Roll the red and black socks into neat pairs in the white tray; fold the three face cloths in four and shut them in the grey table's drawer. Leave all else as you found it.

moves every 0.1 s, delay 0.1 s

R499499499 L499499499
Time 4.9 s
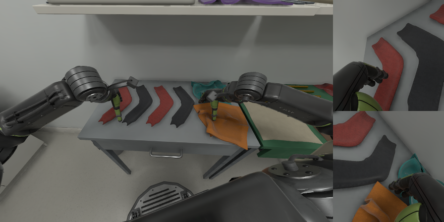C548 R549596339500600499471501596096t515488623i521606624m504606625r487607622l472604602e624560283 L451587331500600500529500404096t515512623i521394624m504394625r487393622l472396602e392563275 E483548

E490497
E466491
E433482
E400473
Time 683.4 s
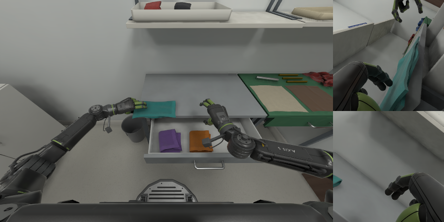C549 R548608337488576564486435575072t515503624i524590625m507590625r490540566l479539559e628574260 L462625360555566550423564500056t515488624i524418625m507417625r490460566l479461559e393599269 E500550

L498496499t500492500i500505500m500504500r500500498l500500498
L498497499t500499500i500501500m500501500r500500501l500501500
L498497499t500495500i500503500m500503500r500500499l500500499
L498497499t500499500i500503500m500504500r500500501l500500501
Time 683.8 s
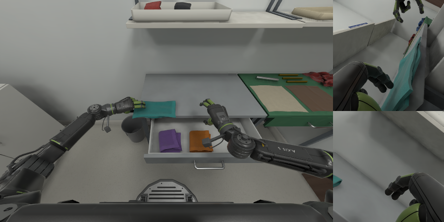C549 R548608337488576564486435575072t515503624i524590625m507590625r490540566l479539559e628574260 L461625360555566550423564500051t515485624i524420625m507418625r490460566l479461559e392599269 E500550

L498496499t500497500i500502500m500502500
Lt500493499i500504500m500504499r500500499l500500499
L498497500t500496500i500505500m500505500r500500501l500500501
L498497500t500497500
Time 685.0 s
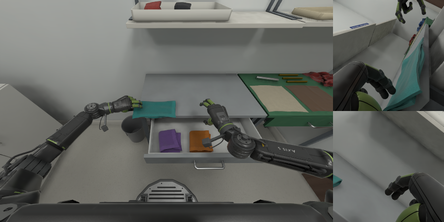C549 R548608337488576564486435575072t515503624i524590625m507590625r490540566l479539559e628574260 L459622360555566550423564500026t515473624i524433625m507432625r490460566l479461560e391597268 E500550

L498498499500500501500t500497500i500504500m500505500
L498498499t500496500i500504500m500505500e497495501
L498498500t500495500i500504500m500505500
Li500504500m500505500
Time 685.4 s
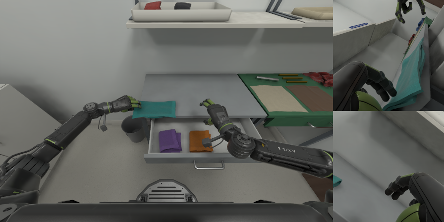C549 R548608337488576564486435575072t515503624i524590625m507590625r490540566l479539559e628574260 L458622360555567550423563500016t516469624i524437625m507438625r490460566l479461560e390596268 E500550

L499499499500500501500t499496500i500504500m500505500
L498498499t499495500i500504500
L498498499500500501500t500496499i500502500
L498499499500500501500t501490497i499505499m499504498r500499498l500500498
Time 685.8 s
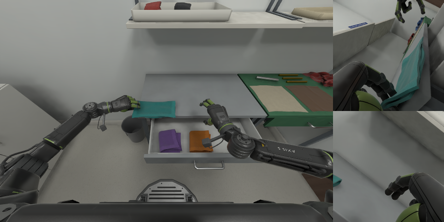C549 R548608337488576564486435575072t515503624i524590625m507590625r490540566l479539559e628574260 L458622360554568550422562500007t515464624i524442625m507442625r490460566l479461560e390596268 E500550

L498499499500500501500t502486495i499507498m499508497r500500497l501500497
Lr500500497
Li499506498r500500497l501499497
Lt502488496r500500497
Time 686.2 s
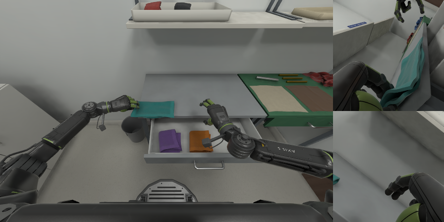C549 R548608337488576564486435575072t515503624i524590625m507590625r490540566l479539559e628574260 L457622360553568550421562500003t515462624i524443625m506444625r490460563l479461556e389595268 E500550

Lr500500497l500500498
Lr500500497l500500498
Lt502487496i499506498l500500498
Lr500499497l500499498
Ll500499498
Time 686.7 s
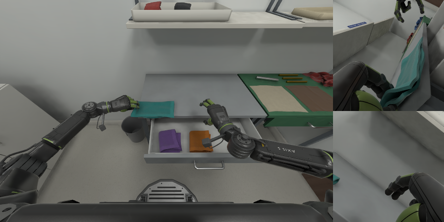C549 R548608337488576564486435575072t515503624i524590625m507590625r490540566l479539559e628574260 L457622360553568550421562500003t515461624i524443625m506444625r490459558l479460553e389595268 E500550

L501498499500500501500m500507497
L503493499500500503500r499499499l500499499
L506488500500500505500i499507498l500499499
L508485500500500506500
L508485499500500507500r500499499
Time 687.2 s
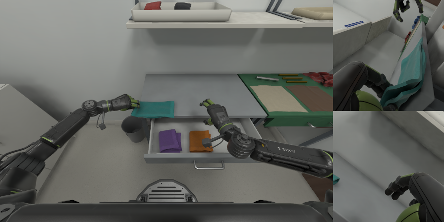C549 R548608337488576564486435575072t515503624i524590625m507590625r490540566l479539559e628574260 L459619360550571550418558500003t515462624i524444625m507444625r490458557l478458551e388592270 E500550

L509485499500500508500t501486495
L510486499500500508500r500499499
L510487499500500509500
L510487499500500509500
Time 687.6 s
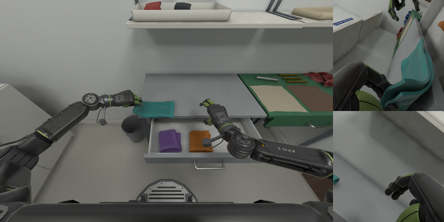C549 R548608337488576564486435575072t515503624i524590625m507590625r490540566l479539559e628574260 L462614360541576550412547500003t515462624i524444625m507444625r490457556l478458551e386585273 E500550

L511486499500500510500m499508497e498479513
L511486499500501510500e499479514
L511487499500501510500
L512488499500501511500
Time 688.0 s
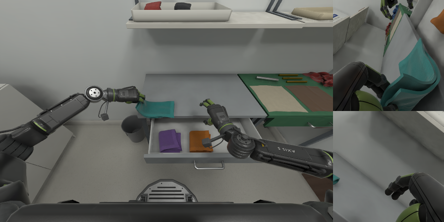C549 R548608337488576563486435575072t515503624i524590625m507590625r490540566l479539559e628574260 L466608360529582550406534500003t515462624i524444625m506445625r490457556l478458551e385576279 E500550

L513488498500501512500
L514490499500500512500
L515491499500501512500
L515492499501501513500
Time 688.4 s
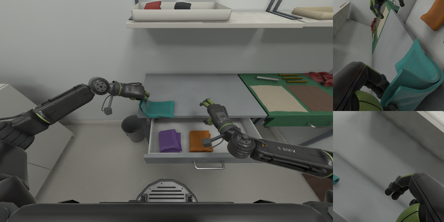C549 R548607337488576564486435575072t515503624i524590625m507590625r490540566l479539559e628574260 L472604360515586550401516501002t515462624i524444625m506445625r490457556l478458551e389570287 E500550

L515493498501501513500
L516493498500501512500
L515494499500501512500
L515495499500501512500
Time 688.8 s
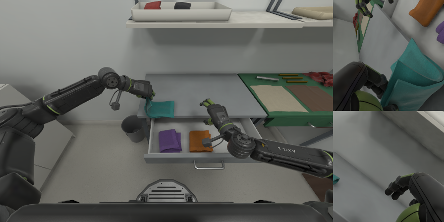C549 R548608337488576564486435575072t515503624i524590625m507590625r490540566l479539559e628574260 L478602360499587550400497503002t515462624i524444625m506445625r490457556l478458551e396566295 E500550

L516495499501501511500
R499499499 L517496498501501511500i498506498
L516497498500501511500
L516499499500501511500t501485495
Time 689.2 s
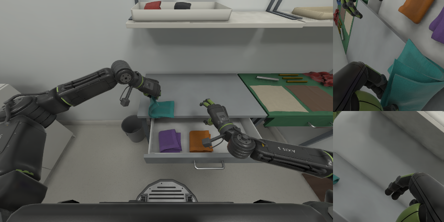C550 R548608337488576564486435575072t515503624i524590625m507590625r490540566l479539559e628574260 L485600360483585551403478504002t515462624i523445625m506446625r490457556l478458551e405562302 E500550

L516500499501501511500
L515502498501501511500
L515503498501501510500i499507498e524490512
L515504498501501509500
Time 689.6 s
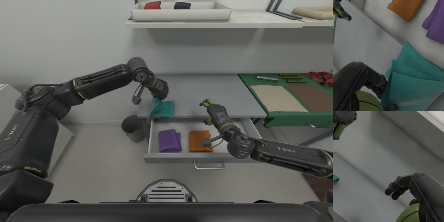C550 R548608337488576564486435575072t515503624i524590625m507590625r490540566l479539559e628574260 L490601360472581552407464506002t516462624i523445625m506446625r490457556l478458551e415558308 E500550

L514504499500501509500
L513506499500501509500
L514506498501501509500
L513507498501501508500
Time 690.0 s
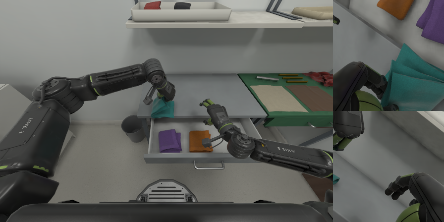C550 R548608337488576563486435575072t515503624i524590625m507590625r490540566l479539559e628574260 L496604359462576553413451507002t516463625i524445625m506446625r490457556l478458551e426556312 E500550

L513507499501501508500
L512508498501501508500
L511509498501501508500
L511509498501500508500
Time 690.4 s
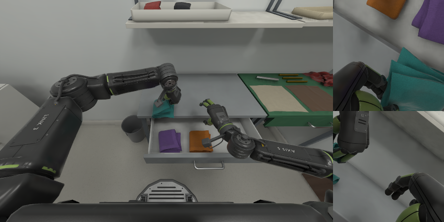C550 R548608337488576563486435575072t515503624i524590625m507590625r490540566l479539559e628574260 L502608359452569554421440507002t516463625i524445625m506446625r490457556l478458551e436556314 E500550

L510510498501500508500m500506497
L509511498501501507500
L508512498501501506500
L506512498500501505500
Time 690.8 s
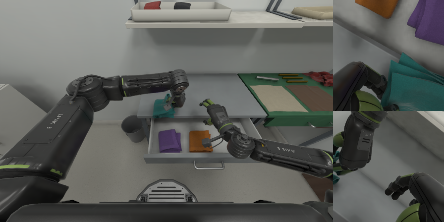C550 R548608337488576564486435575072t515503624i524590625m507590625r490540566l479539559e628574260 L506612359446563555427432507002t516463625i524445625m506446625r490457556l478458551e445557314 E500550

L503507499
hold
L499499499501500500500
L499499499
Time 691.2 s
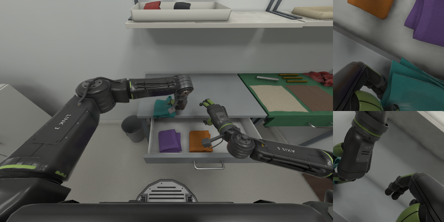C550 R548608337488576564486435575072t515503624i524590625m507590625r490540566l479539559e628574260 L507615359444562556430429507002t516463625i524445625m506447625r490457556l478458551e447558314 E500550

hold
hold
L499501498500501500500
L498503498
L497505497500502500500
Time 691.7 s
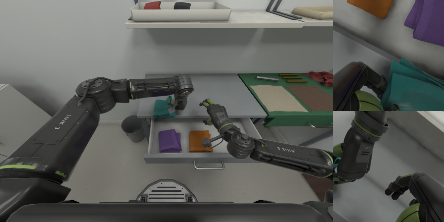C550 R548608337488576564486435575072t515503624i524590625m507590625r490540566l479539559e628574260 L507615358445561557430429508002t516463625i524445625m506447625r490457556l478458551e447559314 E500550

L498506497500503500500
L498505497500503500500
L498504498500502500500
hold
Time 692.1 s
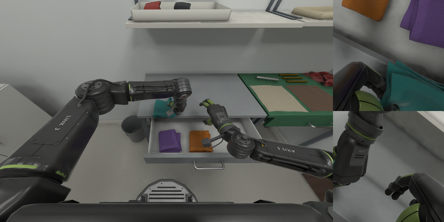C550 R548608337488576564486435575072t515503624i524590625m507590625r490540566l479539559e628574260 L507618358447561558430429510002t516463625i524445625m506447625r490457556l478458551e446560314 E500550

hold
hold
hold
L497498499
L495496499t500488496i499504498m500503498r500501502l500501501
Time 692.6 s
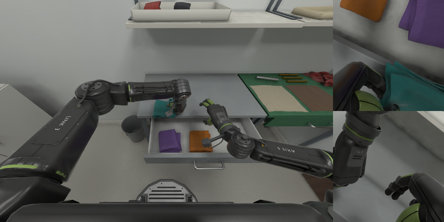C550 R548608337488576564486435575072t515503624i524590625m507590625r490540566l479539559e628574260 L506618358447561559430429511002t516463625i524445625m506447625r490457556l478458551e445560314 E500550

L495496499t499496498i500499499m500498499r500502506l501501503
L496496499t499504500i500494500m500493501l501502507
L497496499t498505500i500494500m500493501l500501505
L498496499t498508500i500493500m500492501r500500502l500501502
